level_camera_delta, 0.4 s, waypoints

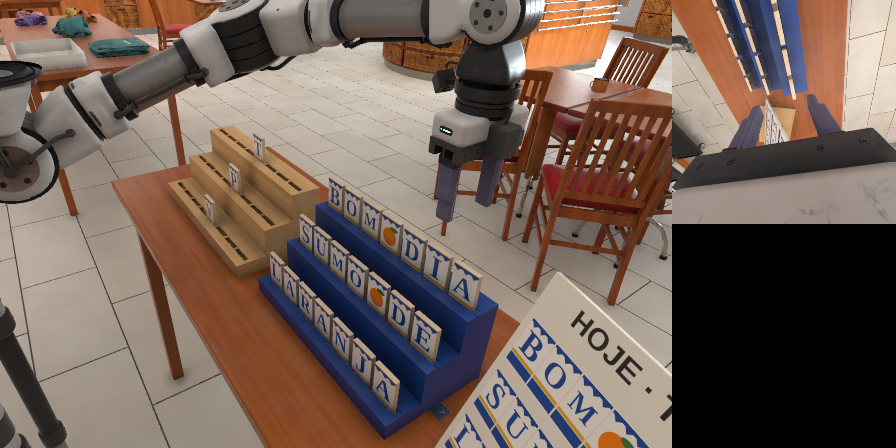R 171 279 510, 1 100 0, 83 -1 56, 62. Base. Camera 592, 1 52 85, 100 -2 0

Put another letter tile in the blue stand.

R494492501500500500508
